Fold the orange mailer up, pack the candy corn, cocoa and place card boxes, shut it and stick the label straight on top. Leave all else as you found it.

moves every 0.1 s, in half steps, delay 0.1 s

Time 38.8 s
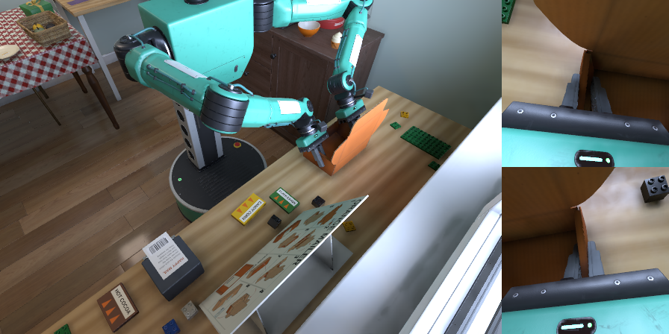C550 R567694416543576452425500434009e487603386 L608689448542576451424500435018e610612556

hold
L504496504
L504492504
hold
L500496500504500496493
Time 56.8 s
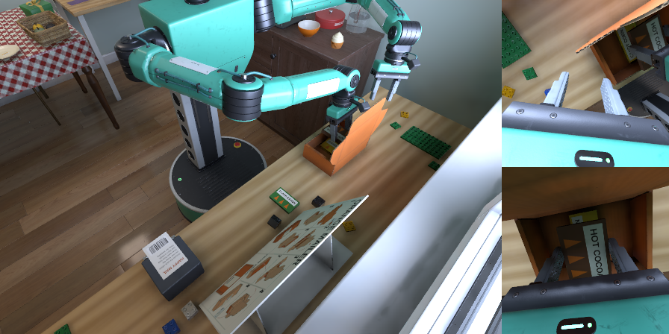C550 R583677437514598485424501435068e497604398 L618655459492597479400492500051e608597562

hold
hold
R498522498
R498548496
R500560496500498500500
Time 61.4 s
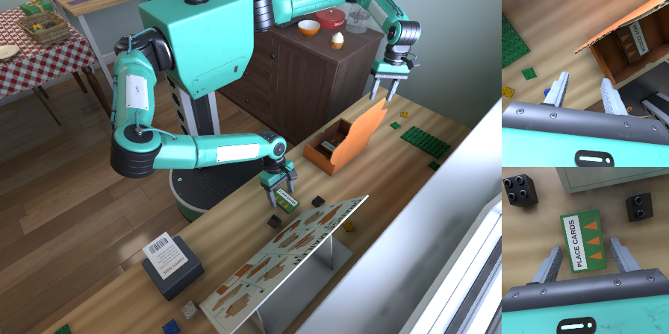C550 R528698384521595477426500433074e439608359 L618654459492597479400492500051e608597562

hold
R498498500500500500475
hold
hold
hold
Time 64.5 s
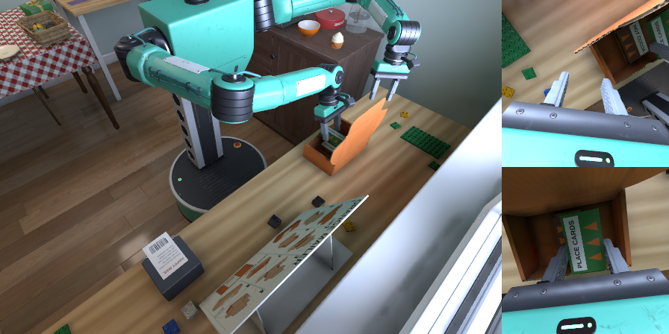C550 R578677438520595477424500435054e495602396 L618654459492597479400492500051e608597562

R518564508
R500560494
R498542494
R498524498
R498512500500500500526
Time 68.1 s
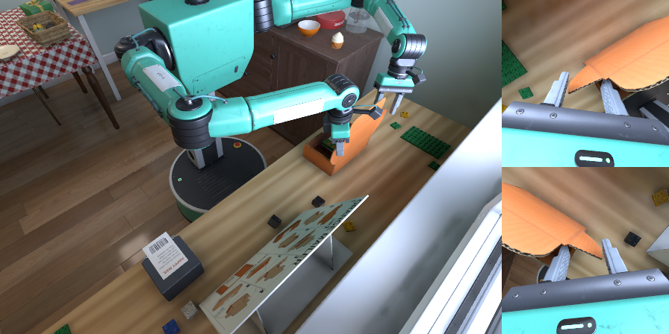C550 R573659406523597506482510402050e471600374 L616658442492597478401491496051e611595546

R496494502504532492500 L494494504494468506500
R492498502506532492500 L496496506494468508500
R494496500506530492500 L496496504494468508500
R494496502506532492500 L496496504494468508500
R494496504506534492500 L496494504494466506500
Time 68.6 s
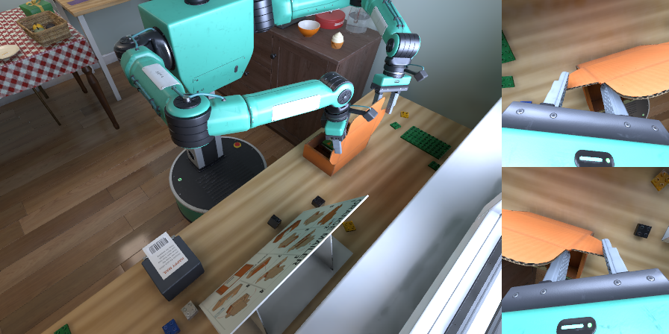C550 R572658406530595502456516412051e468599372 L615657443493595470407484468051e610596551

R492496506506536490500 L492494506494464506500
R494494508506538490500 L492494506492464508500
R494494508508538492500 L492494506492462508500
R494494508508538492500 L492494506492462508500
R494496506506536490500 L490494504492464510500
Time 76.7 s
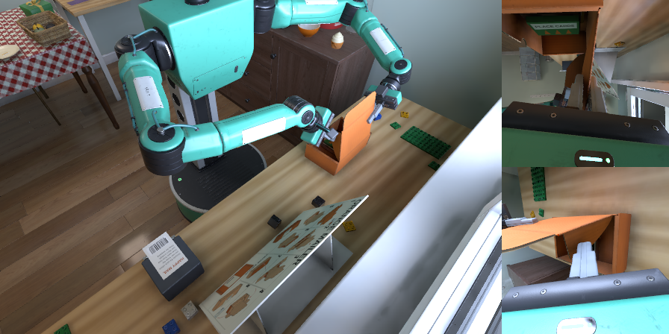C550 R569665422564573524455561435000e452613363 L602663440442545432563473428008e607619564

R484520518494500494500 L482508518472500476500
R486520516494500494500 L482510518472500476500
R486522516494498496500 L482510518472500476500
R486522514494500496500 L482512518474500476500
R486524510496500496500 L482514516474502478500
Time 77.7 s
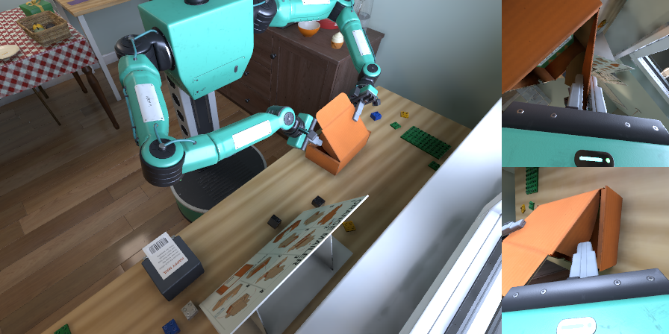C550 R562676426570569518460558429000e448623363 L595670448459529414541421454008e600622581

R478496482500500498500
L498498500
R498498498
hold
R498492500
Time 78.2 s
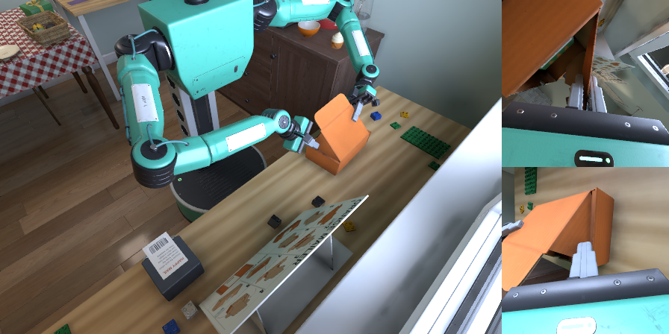C550 R559676424570569518460559429000e445622362 L595670448459529414541421454008e600622581

R502458498498500502500
R508418498496500504500
R518402510496500506500
R528406526496500506500
R537418545496500506500e566434527
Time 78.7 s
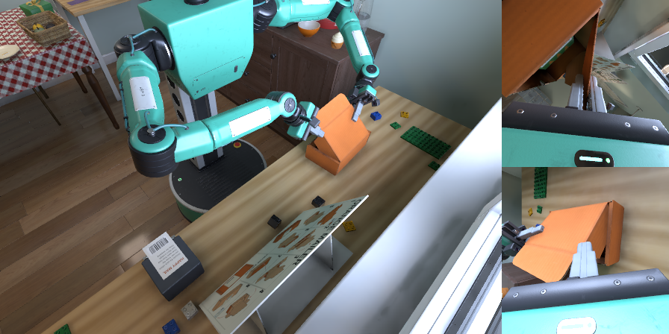C550 R563658426568572516458555428000e451608363 L595670448459530414541421454008e600622581

R545430559496500504500e577442537
R549450571494500504500
R551466577496500504500
R551480583496500506500
R549498583496500506500
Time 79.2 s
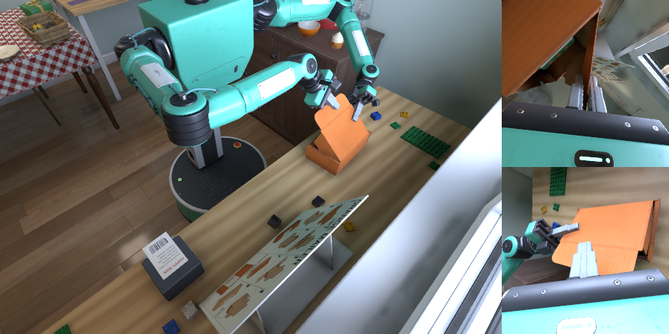C550 R577646444564576512456550425000e472597375 L595670448459530414541421454008e600622581

R545522579494500504500
R535544571496500504500
R509544548
R488536530
R480532516
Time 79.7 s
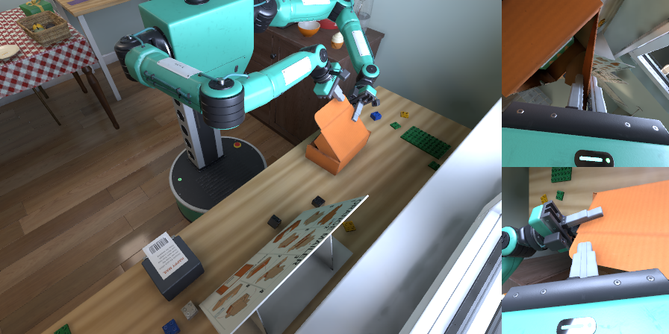C550 R583655460561578510454546424000e486600386 L595670448459530414541421453008e600622581

R484536512
R490540506 L500494500500500500500
R498544500
R502540492
R506530488 L496494500
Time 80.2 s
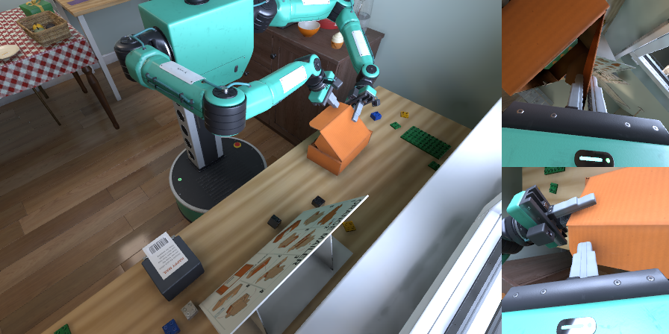C550 R582665461562578511455546424000e487606386 L595670448459530414540421453008e600622581

R508524486
R510520484498500500500
R512518482
R512516482 L494496502498502502500
R504520490 L490502506492502496500e494518506
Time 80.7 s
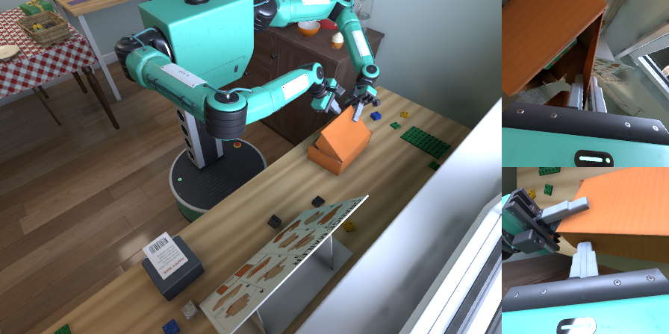C550 R584669459561578511455546424000e487608386 L596670448459530414540421454008e600623581

R498526498 L486510510486502488500e486534516
R494526504 L484518514482502484500e482544518
R492528504 L484520514480502482500e478550518
R494530502 L486524512480502480500e476554518
R494526500 L488522512482502482500e476552516
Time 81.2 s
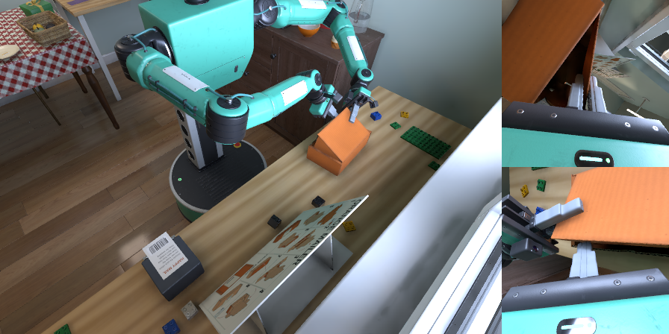C550 R583676460561578511455546424000e487613387 L593674450463522410527409467008e595633585

L490514508490502490500
hold
hold
R484478492500512500500 L494502504
R470456488500524502500
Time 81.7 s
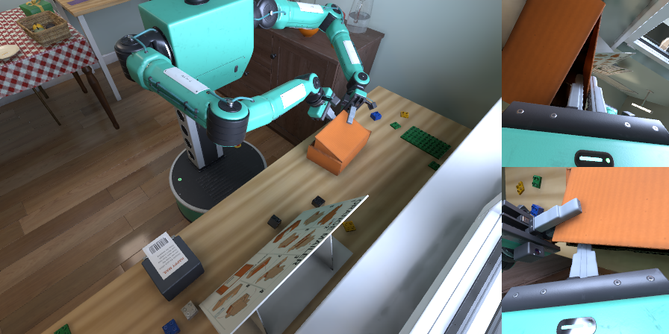C550 R581677460561579509452546425000e487614387 L593676450464519409522407471008e594637587

R468442481500530502500
R476444476502530502500
R491456460502530502500
R503474448502528500500
R513504450502528500500
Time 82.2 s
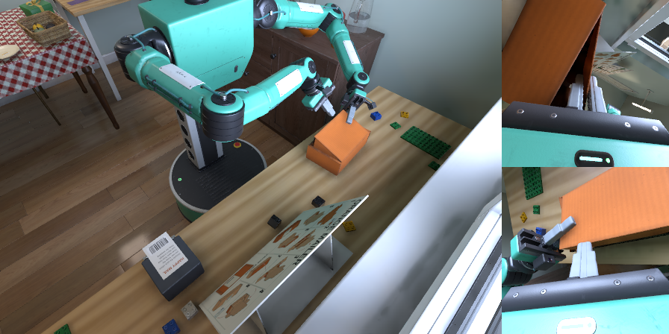C550 R578666451560580494433546441000e485608384 L593676450463519409522407471008e594637587

R517528458500526498500
R510526476500518498500
L498502502500500500516
L498498500
L500492500
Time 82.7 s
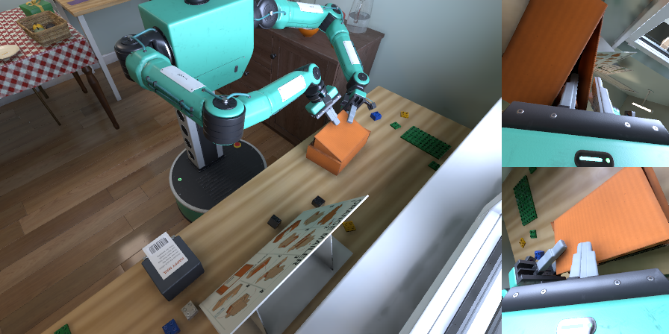C550 R580670446559579487427547451000e485610385 L593676451463519409522407471024e593637587

L504490504e496506502
L514494514e492506508
L537496541e486498522
R496502502 L557496559500502498500e484492530
R492518506 L545494543498510490500e488512512
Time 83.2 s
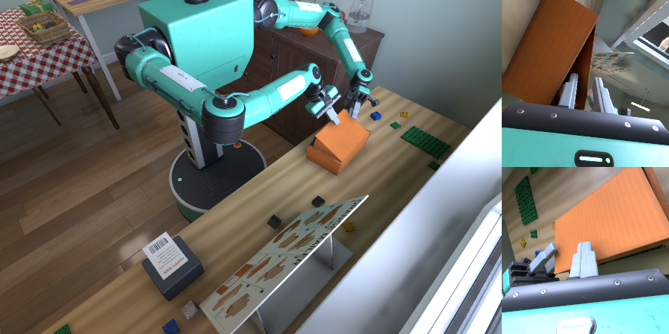C550 R580670446560579487427547450000e485610385 L600675458463520409522407471024e591635591

R488534510 L522490510496520480500e498534486
R488542510 L508488492498526476500e504542470
R490540508 L508484488498528474500e507542464
R492530506 L506486490500528474500e513530460
R494522504 L506488492502528474500
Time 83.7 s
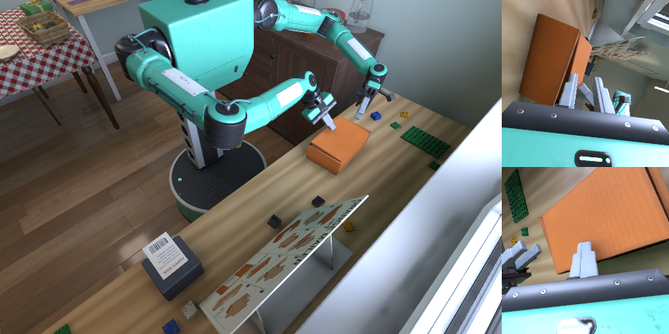C550 R578679448560579487427547450000e486616386 L605672458448528419495405471024e592644585

R496512502 L508488494504526476500
R496498500500502500500 L508488494504526478500
R492470494500514498500 L506490494506524478500
R486442486502526496534 L506490494508524476500
R476434476504530494500 L506490494510524476500
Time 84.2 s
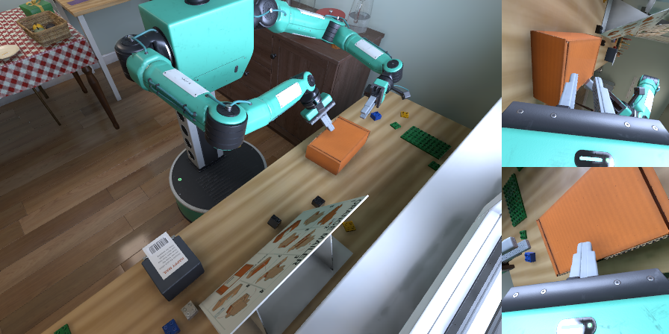C550 R577675446559579481423548458001e486615386 L608670456439544434468410470024e597645575

R467442465502532492500 L508490494510524476500
R457452455502532492500 L508492494512524476500
R451464451502532490500 L510492496514524476500
R449472447502532490500 L510492496514524478500
R449480447500530490500 L508492498514522478500
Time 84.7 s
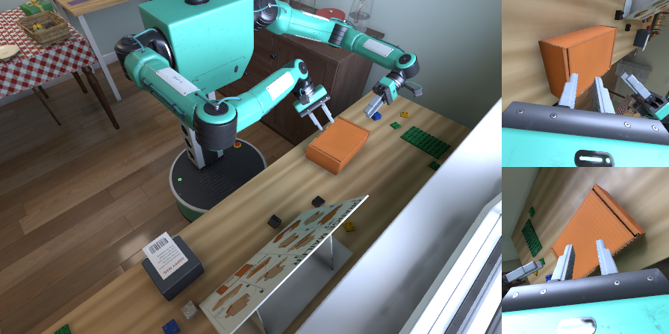C550 R566664435557575467418555483034e479611379 L611668455437563454444423470024e602644562

R447486447500530488500 L508492498516520478500
R449492449500528486500 L508492498518520478500
R467496467500518492500 L508492498518520478500
R486498488 L510492498518518480500
R496498502500502500500 L506494500512510488500
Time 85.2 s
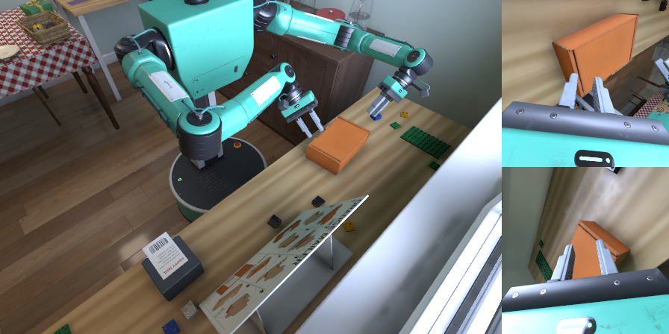C550 R557662425556571457421561498034e472611374 L614667455445580477426440471024e606641550

R498498502 L500498502504504494500
L498498502
hold
hold
hold
R460502471502504498500
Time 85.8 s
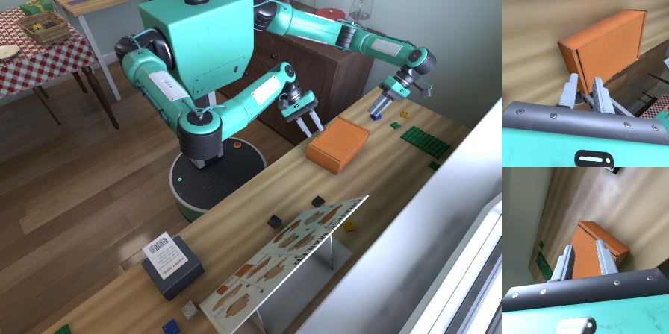C550 R557662425556571456421561499034e472611374 L615667455446582479424442471024e606640549

R425506441504508496500
R407506423506510494500
R409504425506512494500
R413502427506512496500
R413502427506512496500e381500464
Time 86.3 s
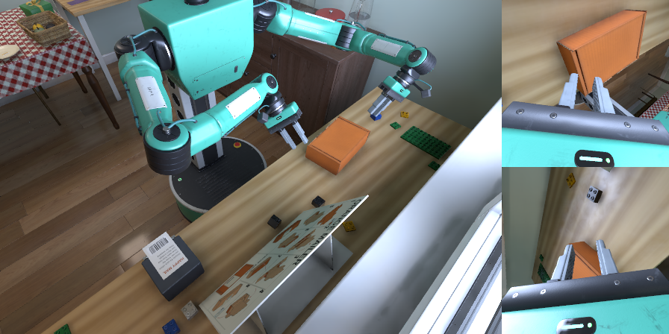C550 R538664409555571455424564508034e446613361 L614667455446582479424442471024e606640549

R413502427506512496500e378496472
R411502427506512496500e372500480
R409504425506512496500e364498488
R409502427506512494500
R409502429506512494500
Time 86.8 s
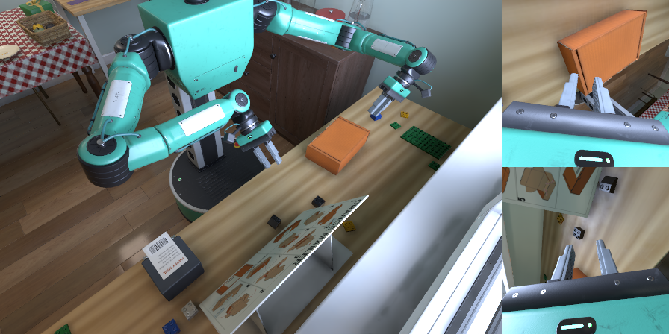C550 R515665389553571454428566519034e411612357 L614667455446582479424442471024e606640549

R407502429506512496500
R407502431506512496500
R407504435506512494500e365494540
R405504436504512494500e375494550
R405504436504512496500e379492556
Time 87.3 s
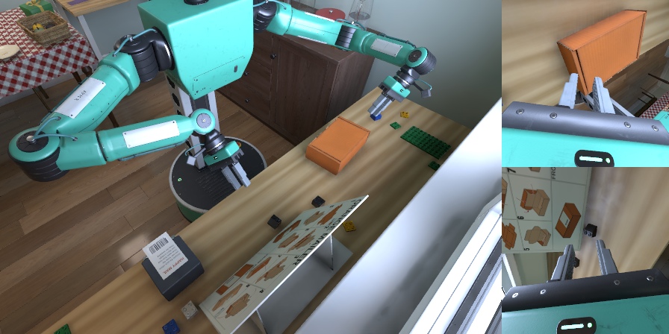C550 R491666370551571452434568531034e374612365 L614667455446582479424442471024e606640549

R401506438506512496500
R401504442506512494500
R397506446506512494500
R395508450504512494500
R393510456504512494500
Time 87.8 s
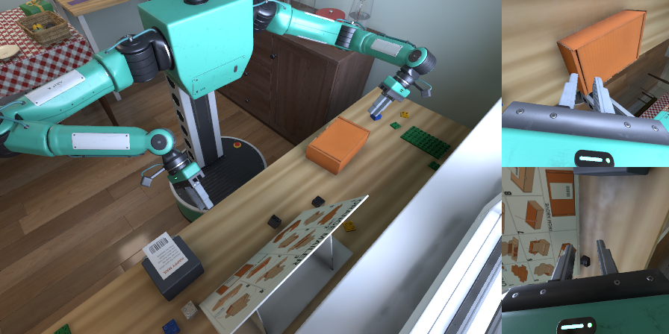C550 R466667354549572450441569541034e344610386 L614667455446582479424442471024e606640549

R393510462504512496500
R392512472506512496500e433492589
R390514482506512494500e439494593
R388516496506512494500e444492599
R394518508504510494500e454490597
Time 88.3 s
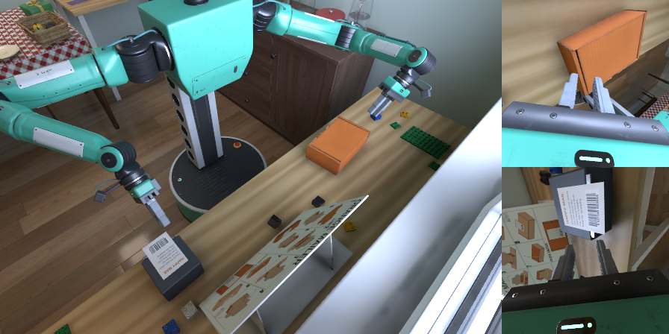C550 R437671346547572448449570551034e326608412 L614667455446582479424442471024e606640549

R434512511502506496500e473490562
R476504506
hold
hold
hold
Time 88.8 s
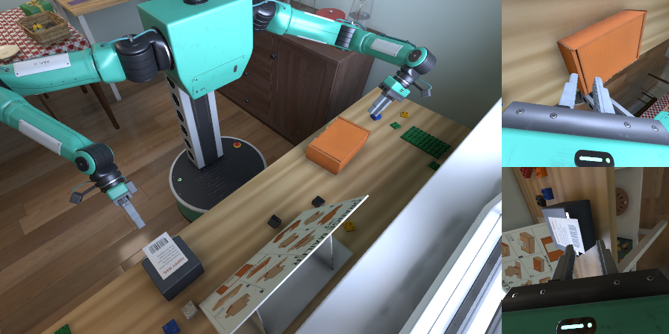C550 R426673347547571448453570554034e322607420 L614667455446582479424442471024e606640549

hold
hold
R502498502
hold
hold
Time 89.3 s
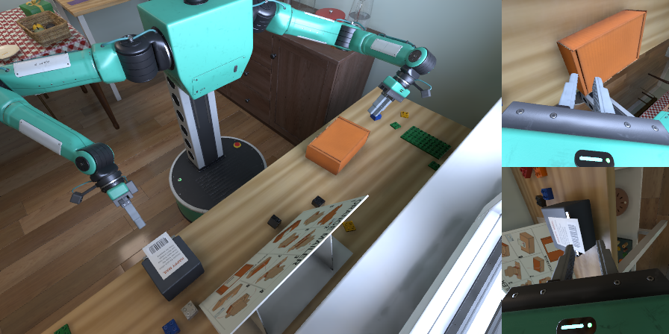C550 R426673347547571448453570554034e322607420 L614667455446582479424442471024e606640549

R498498502
hold
R512514490496500498500
R536542469492500494500
R549548455490500492500
R543524457
R530496468 L498498502
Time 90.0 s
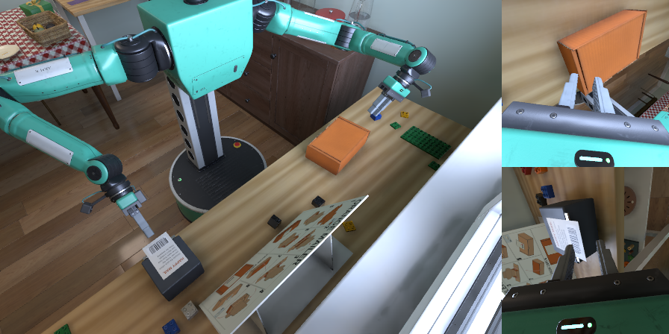C550 R433680340549567444456574550034e328610407 L614667454446582479424442471024e606640549

R518478480 L498498504500500500500
R508478490
hold
R502494498
R502498498
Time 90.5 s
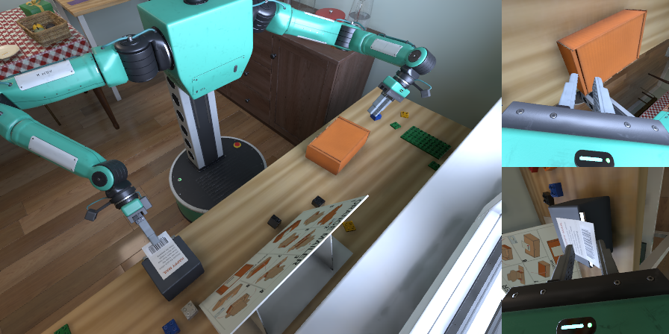C550 R436677337549567444456574550035e330610405 L614667455446582479424442471024e606640549

R502498498500500498465
hold
hold
hold
R498504504500500502500
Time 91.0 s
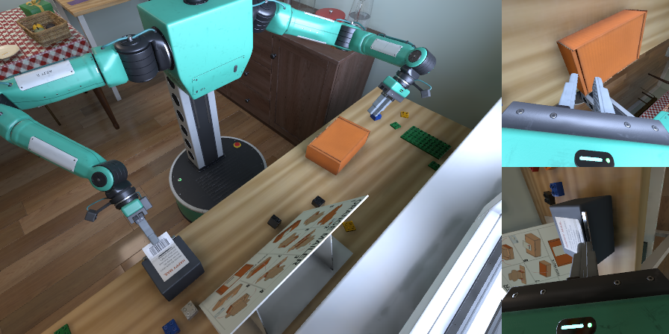C550 R437676336550566444457575550000e330610405 L614667455446582479424442471024e606640549

hold
hold
R500478500
R504446496
R506412494
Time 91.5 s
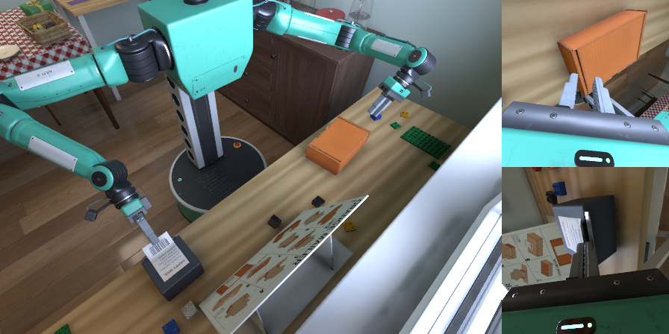C550 R438673336550566444456575550000e329610405 L614667455446582479424442471024e606641549

R514404498e498502502
R546426517500498500500e514504474
R579460537e539502443
R597480552
R597484556500498500500
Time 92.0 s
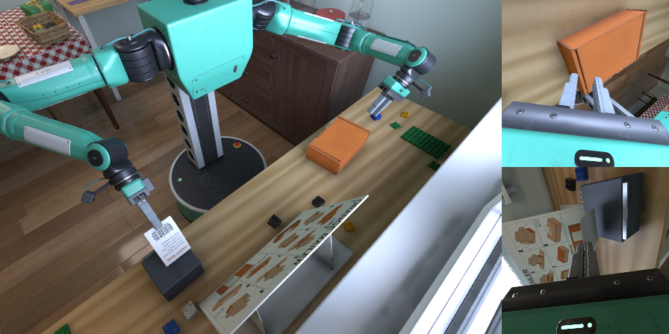C550 R450656340550567445455574550000e335610396 L614667455446582479424442471024e606640549

R595486560
R595488562
R595490562498498498500
R595492562e601490418 Le500502496
R593492563500498500500e613488420
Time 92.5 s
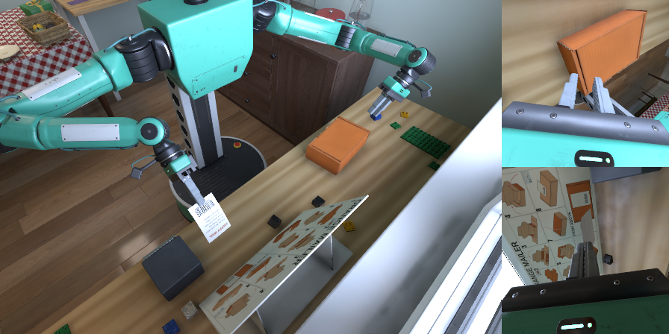C550 R475653356551566445455575549000e357609375 L614667455446582479424442471024e606641549

R593490565e627488426
R591494565500498500500e631496436
R591494565500496500500e639494448
R589496565e641496458
R589496567e647498468 L498496502
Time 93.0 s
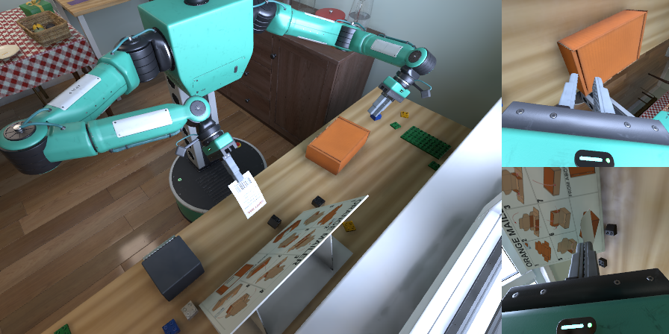C550 R500652373552567446453574548000e392606359 L614667455446582479424442471024e606641549

R591496569500498498500e644500478
R589496569e642498490
R587496569500496500500
R587498569 L498498500500500500476
R587500571 L496500502
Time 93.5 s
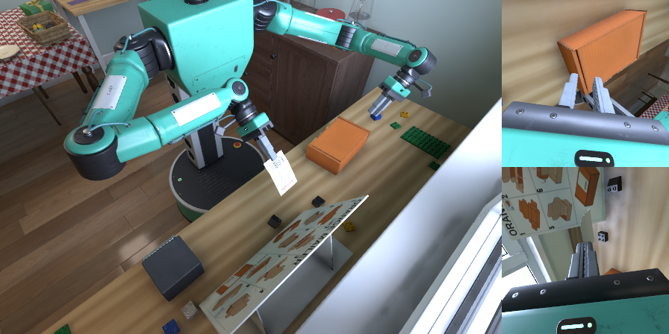C550 R524652391553567447453574547000e430606357 L614667455446582479424442471023e606640549

R585498571500498498500 L496498502500498500500
R585498571e619502536
R583498571500498500500 L496496502
R583500573 L496498502500498500500
R581502573500498500500 L496500502
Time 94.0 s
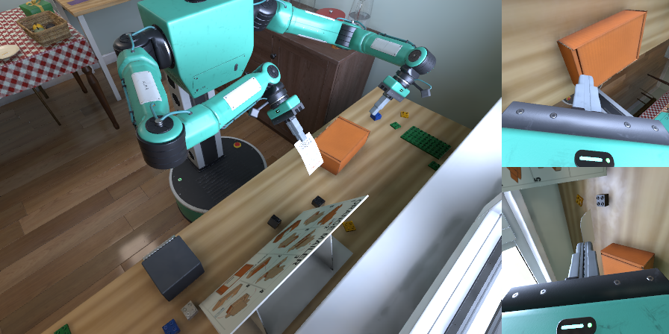C550 R547652410553567448452574547000e462607368 L614667455446582479424442470000e606639550

R583500575500496498500 L496498502
R579500575 L496496502500498500500
R577502579
R575502581500498498500
R571502585500496498500
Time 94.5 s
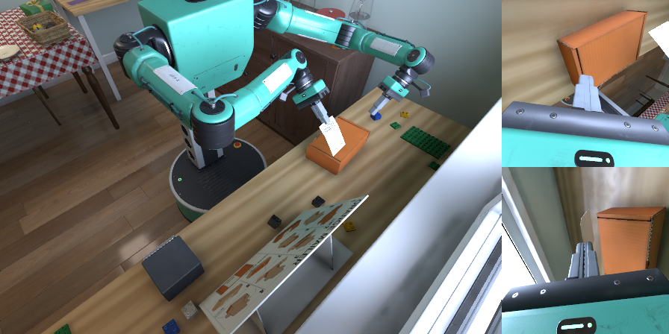C550 R569653431554567449451574546000e486609386 L614667455446581478425442469000e606639551

R563504581 L496498500
R537502553
hold
hold
R496498498
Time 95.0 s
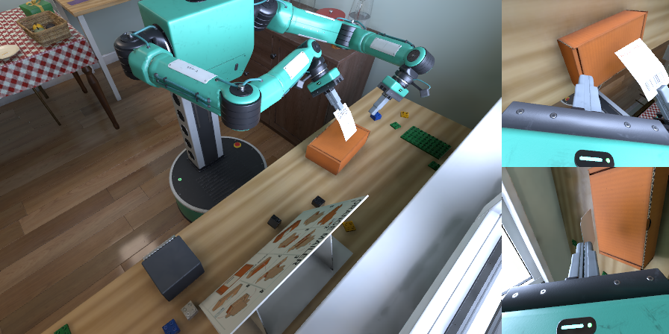C550 R580654444555567449451575545000e495610396 L614667455446581478425442469000e606639551

R500502500 L496498498e502512494
R512526494 L482498486
R520548486 L466500469
R510550490500502500500 L459500459
R492540504 L455504459
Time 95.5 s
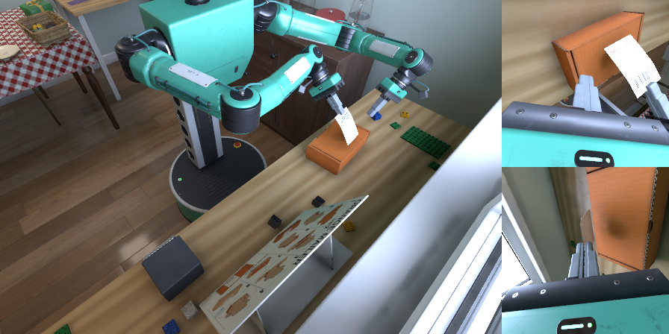C550 R583661442555567450451575545000e496615397 L610667451446581478425442469000e606642547

R484528514 L455504463
R482524516 L457508465
R482528516 L457512467
R482532516 L455516467
R484540512 L456520469
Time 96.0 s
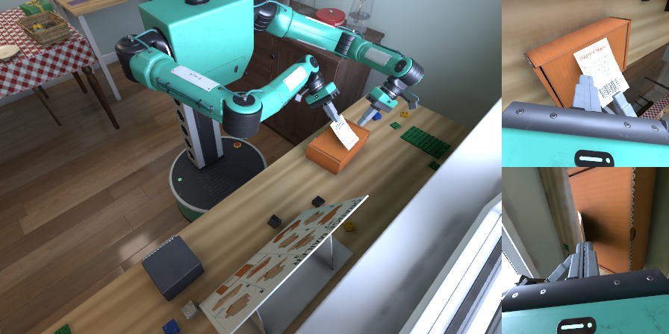C550 R579669446555567449452575546000e496619398 L598670441446582478425442469000e605646540

R486544510 L458526473
R492530506 L462534477
L466538483
L478534490
L488526498
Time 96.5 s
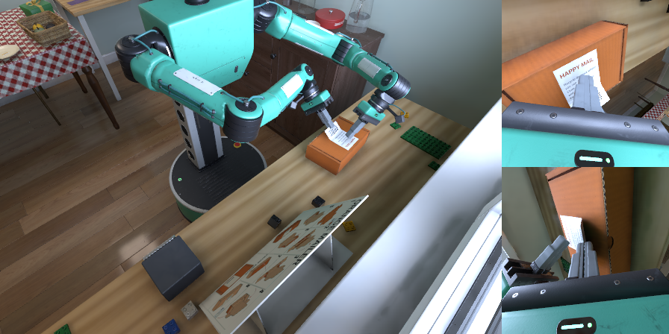C550 R577677447555567449452575546000e496623399 L589679435446582478425442469000e603652537

L494514500
hold
hold
R484496512500500500518
R474494524
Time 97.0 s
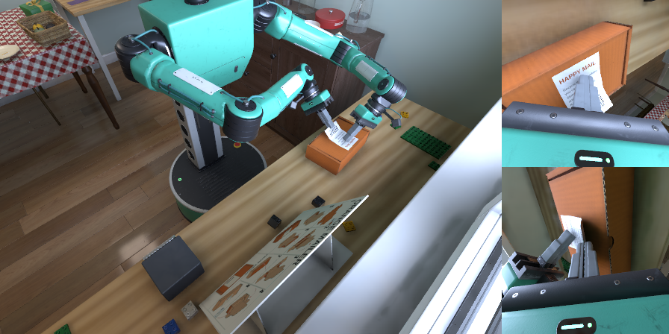C550 R577677447555566449452575546002e496623399 L589681435446581478425442469000e602652537

R468494529
R474492524 L496506500
R500482498 L498492500
R528476472500500500482 L502478496
R545492455 L514478484
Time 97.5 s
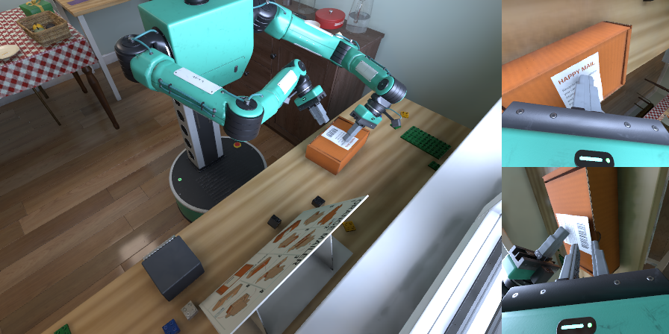C550 R573674451555566449452575546018e497621399 L589680435446581478425442469000e603652536

R547516453 L522492476
R539542459 L518514480
R528554468 L508526492
R510538488 L500520500
R494512504 L498512502
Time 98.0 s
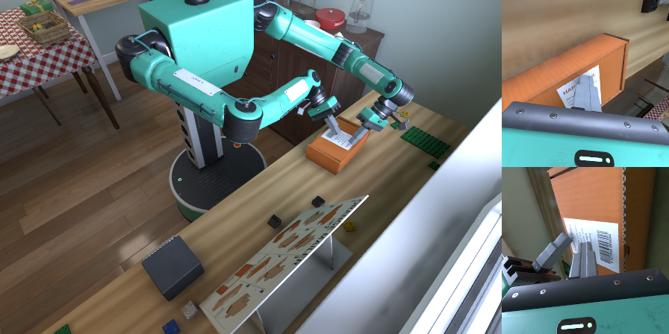C550 R584682441555566449452575546000e496624399 L593680431446581477425442469000e602652532

R480510518
R468512529
R457514539
R457508541 L500506502
R463478535e500500500 L506476512
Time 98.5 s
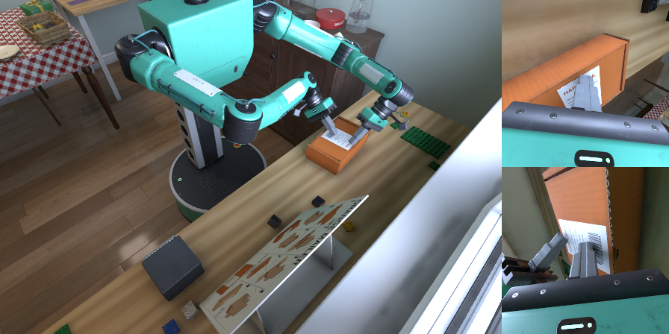C550 R579682445556564448454577544000e496625400 L593680431446581478425441469000e602652532

R472442530504498506540 L516440524
R476416524502500504540e506452498 L527422538
R472414526502500502540e510428502 L537428551500502498540
R468420529500500500527e510434506 L549444559500502500540
R466430529e510440508 L555456563500500500540
